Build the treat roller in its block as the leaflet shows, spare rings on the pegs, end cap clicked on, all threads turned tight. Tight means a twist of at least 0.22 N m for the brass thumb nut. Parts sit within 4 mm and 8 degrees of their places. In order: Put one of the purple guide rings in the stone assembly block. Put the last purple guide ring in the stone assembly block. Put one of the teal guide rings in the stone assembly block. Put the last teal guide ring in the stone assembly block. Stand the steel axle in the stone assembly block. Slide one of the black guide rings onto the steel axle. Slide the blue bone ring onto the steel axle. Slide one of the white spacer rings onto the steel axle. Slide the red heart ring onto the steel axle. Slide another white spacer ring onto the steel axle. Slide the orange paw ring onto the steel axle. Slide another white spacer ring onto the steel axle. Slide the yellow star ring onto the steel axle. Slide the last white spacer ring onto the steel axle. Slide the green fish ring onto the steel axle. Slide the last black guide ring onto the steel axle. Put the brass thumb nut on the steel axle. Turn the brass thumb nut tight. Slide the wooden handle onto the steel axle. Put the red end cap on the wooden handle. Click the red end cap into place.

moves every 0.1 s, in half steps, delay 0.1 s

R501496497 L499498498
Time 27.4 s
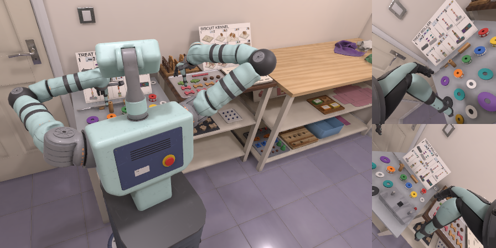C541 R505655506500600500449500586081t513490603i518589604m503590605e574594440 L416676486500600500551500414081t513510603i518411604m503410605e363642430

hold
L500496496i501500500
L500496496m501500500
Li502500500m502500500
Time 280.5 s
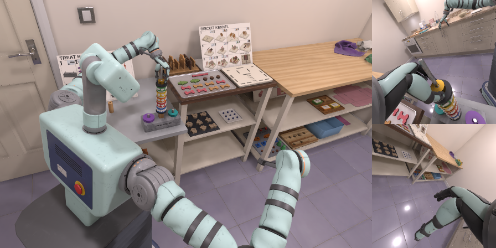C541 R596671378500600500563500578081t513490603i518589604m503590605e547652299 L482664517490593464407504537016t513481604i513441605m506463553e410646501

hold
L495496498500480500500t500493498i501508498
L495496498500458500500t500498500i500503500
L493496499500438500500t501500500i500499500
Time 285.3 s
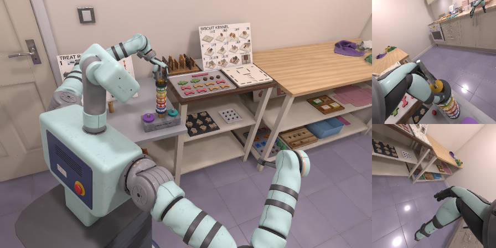C541 R595670377500600500563500578081t513490603i518589604m503590605e547652299 L481664517507593464401502484019t512482604i513439605m505463554e394647501

L494496497500410500500t501505500i500495500m500500501
L495498496499412498500i500495500m500501504e468468492
L497498495499412498500m500500505
L495498496500410500500t500502500m500500505
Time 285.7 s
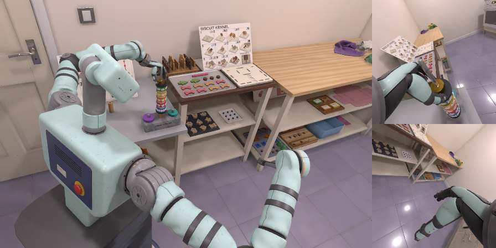C541 R595670377500600500563500578081t513490603i518589604m503590605e547652299 L481664516528593477433502426025t513486604i513434606m505463556e381640499

L495496496500410500500m500500505
L497494495502412499500
L498494496502428499500
L499496498503450501500m500500501
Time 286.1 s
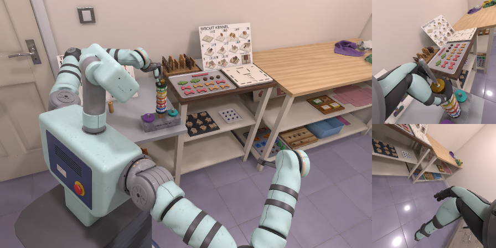C541 R595671377500600500563500578081t513490603i518589604m503590605e547652299 L481664516537593499492503400027t513488604i513433606m505463561e387634500

L497496499501472502500
hold
hold
hold
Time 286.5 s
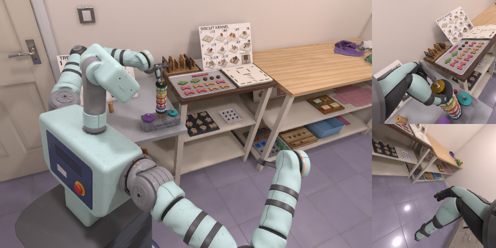C541 R595671377500600500563500578081t513490603i518589604m503590605e547652299 L481664516536593506510503401027t513488604i513433606m505463562e393631500

L497498499t500497500i500503500
Lt500495500i500505500
L497498499500502500500
L497498499500506500500t500495500i500505500
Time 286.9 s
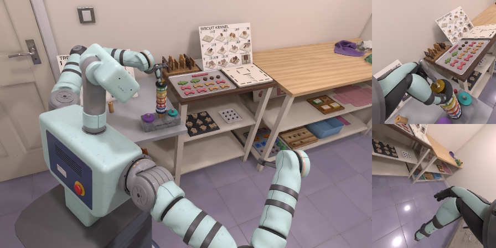C541 R595671377500600500563500578081t513490603i518589604m503590605e547652299 L481664516536593506509503400023t513485604i513436606m505463562e393631500

L498498501499518498500t500496500i500504500
L496498502499536498500i500505499
L496498502498560501500t500493499i500508498m500500498
L497498504498580501500t500490498i501511498m500500497
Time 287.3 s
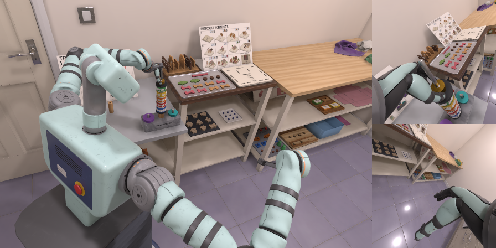C541 R595671377500600500563500578081t513490603i518589604m503590605e547652299 L481664516536593498488503401018t513482605i513440605m505463562e389633500

L498498505499590498500i501509498
L498496505501590497500t500489498i502511498m500500497
L500496504501590497500m500500497
L502496504499590498500
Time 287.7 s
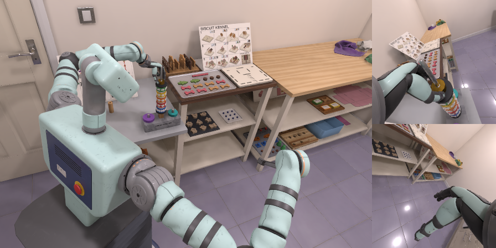C541 R595670377500600500563500578081t513490603i518589604m503590605e547652299 L481664517527593476430502429016t513480604i513441605m505463558e380639499

L504496503499590498500t500490498m500500497
L504496500501590497500t500492498i501509498
L504496498502590499500t499494499i500507499m500500498
L504496495500586500500t499495499i500505499m500499498
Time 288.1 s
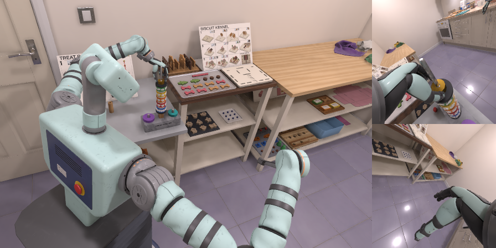C541 R595670378500600500563500578081t513490603i518589604m503590605e547652299 L481664517507593464401503489016t513481605i513441605m505463555e390645501

L503496496500572500500t499496499m500499500
L501496497502552499500t500497499i501504499m500500501
L498496496503528501500t499498499i501503499m500501503
Lt500496499
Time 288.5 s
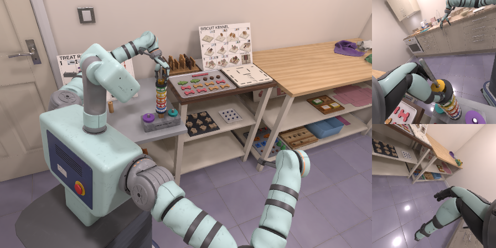C541 R596671378500600500563500578081t513490603i518589604m503590605e547652299 L482664517490593465407503536017t513482605i513441605m505463555e408645501

Lt500492499i501507499
Lt500488498i501510498m500499499
Li501511498m500500498
L497498499500490500500t500495499i501505499m500500499
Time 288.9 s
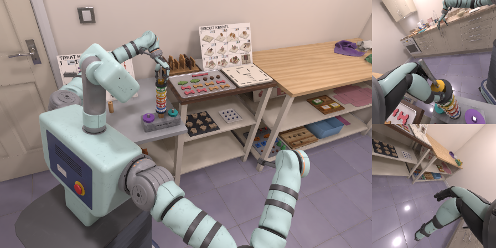C541 R595670377500600500563500578081t513490603i518589604m503590605e547652299 L482664517489593466407503537016t513481604i513441605m505463556e410644501

L497498499500472500500t500501500i501500500m500501501
L495498498500448500500t500502500i500499500
L490498499500426500500t501502500i500498500m500500501
L488496500499414498500t501502500i499497500
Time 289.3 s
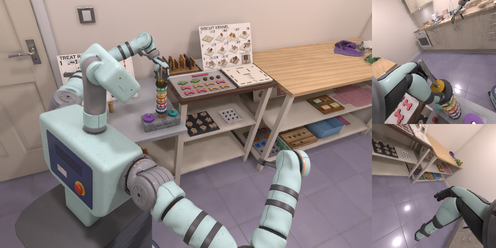C541 R595671377500600500563500578081t513490603i518589604m503590605e547652299 L482664517499593464400502509018t512483605i513440605m505464557e402646502

L490496499501410497500t501503500i500497500
L494498497501410497500t501504500i500495500m500500502
L495498496499412498500m500500504
L495496496500412500500m500500504
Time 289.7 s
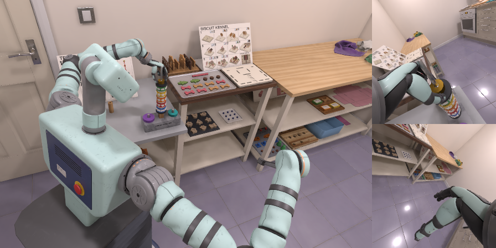C541 R595670377500600500563500578081t513490603i518589604m503590605e547652299 L481665517522593472417503444024t513486604i513436605m505464557e383642500

L494498494500410500500t500501500m500500504
L495496496499408498500
L497496495499408498500
L498496496502420499500
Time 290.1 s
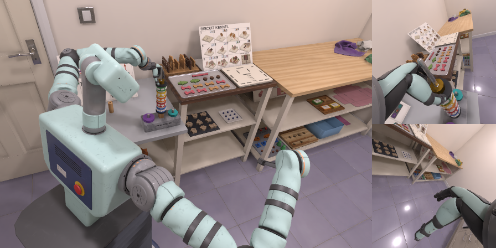C541 R595670377500600500563500578081t513490603i518589604m503590605e547652299 L481665516536593491470502404026t513487604i513434605m505464562e382635499

L498494496502438499500
L499496498501460502500
L497496499501482502500
hold
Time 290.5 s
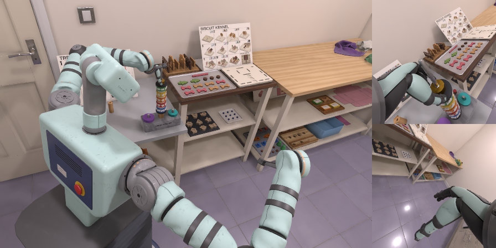C541 R596671377500600500563500578081t513490603i518589604m503590605e547652299 L481664516536593507510503401026t513487604i513434605m505464562e393630500

hold
L497498499
Lt500495500i500505500
hold
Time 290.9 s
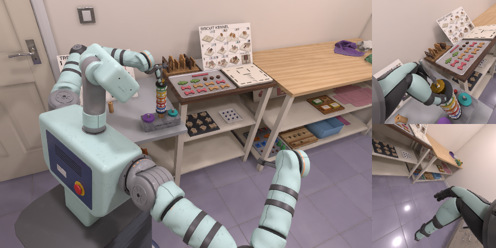C541 R595670377500600500563500578081t513490603i518589604m503590605e547652299 L481664516536593507511504401026t513487604i513434605m505464562e393630500

Lt500495500i500505500
L497498499499502498500t500495500i500504500
L496498500499512498500t500497499
L496498502500528500500t500493499i501508499m500500498
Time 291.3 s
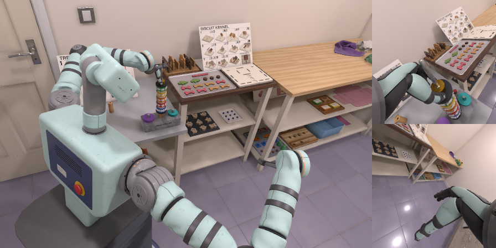C541 R595671377500600500563500578081t513490603i518589604m503590605e547652299 L481664516537593506509503400019t513482605i513438606m505464562e393630500

L496498502498548501500t500490498i501511498m500500497
L497498504498572501500
L497498504500586500500t500489498i501512497m500500497
L498498505499590498500m500500497
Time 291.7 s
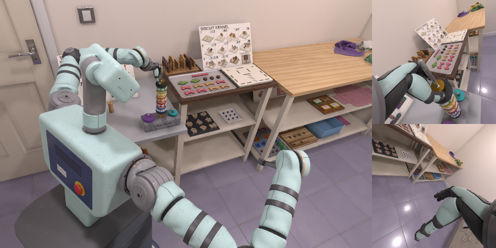C541 R595671377500600500563500578081t513490603i518589604m503590605e547652299 L481664516534593490466502406016t514480604i513441605m505464559e385634499

L498496505499590498500
L500496504501590497500m500500497
L502498504501590497500
L504498503499590498500
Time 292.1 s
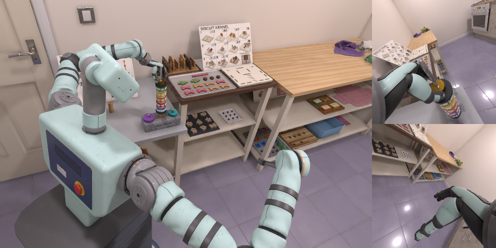C541 R595670377500600500563500578081t513490603i518589604m503590605e547652299 L481664517521593470415502448016t514481604i512441605m506464556e381640499

L504496500499592498500t499490498i502510498m500500498
L504496498499592498500
L503496496502580499500
L503496496502562499500t499491498m500499499
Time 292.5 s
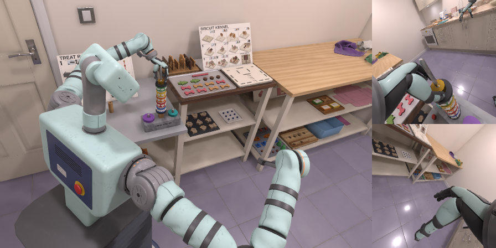C541 R595671378500600500563500578081t513490603i518589604m503590605e547652299 L481664517498593462401503513016t514481604i513441605m506464554e397645502

L500496496503540501500i501509498
Lm500499499
L496496497500504500500
hold
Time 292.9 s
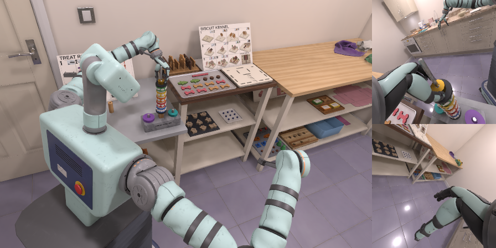C541 R595671377500600500563500578081t513490603i518589604m503590605e547652299 L482664517489593465407503536016t514481604i513441605m506463553e409644501

hold
L496496500501480502500t499496499i500505499
L496496500501458502500t499500500i500501500
L491496500500436500500t501501500i500499500
